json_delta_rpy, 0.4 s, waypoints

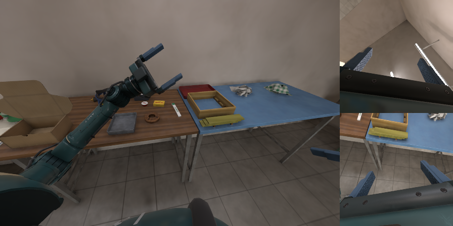R 413 -378 243, 71 28 -65, 57 -77 29, 110. L 497 107 405, 39 -78 50, 49 63 60, 110. Base. Head 13 37. Camera 114 19 492, 78 18 -60, 22 -98 0

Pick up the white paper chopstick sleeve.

{"right": {"position": {"x": -0.1, "y": 0.0, "z": 0.3}}, "left": {"position": {"x": -27.1, "y": -95.5, "z": -75.1}, "rotation": {"roll": 40.1, "pitch": -22.4, "yaw": -16.2}}}
